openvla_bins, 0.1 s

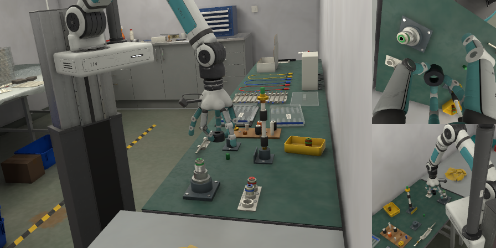R 99 33 1177, 10 95 30, 73 -27 63, 38, tips 0 -27 146, 89 -29 145, 16 22 146, -17 22 146, -89 -29 145. Base. Camera 553, -9 -95 -31

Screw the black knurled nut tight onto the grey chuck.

123 123 124 127 115 125 38 128 128 128 128 128 128 128 128 128 128 128 128 128 128 128 128 128 128
